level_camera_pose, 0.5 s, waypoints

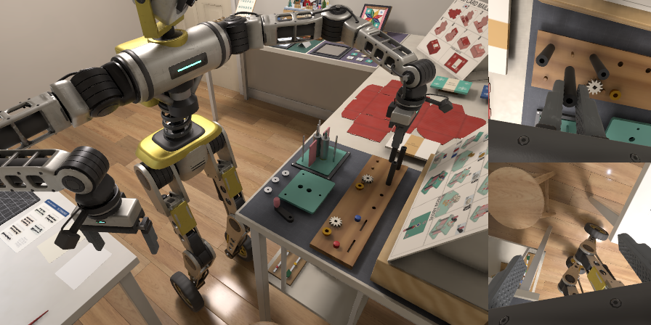R -284 519 371, 0 100 0, -99 0 12, 110. L 401 570 721, 1 100 0, -62 1 -79, 15. Base. Camera 715, -5 65 76, 100 8 0
R429630343500600500401500512110 L600642430501600500438501421015 B500500500

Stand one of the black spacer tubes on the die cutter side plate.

L566628462500600500438500421000
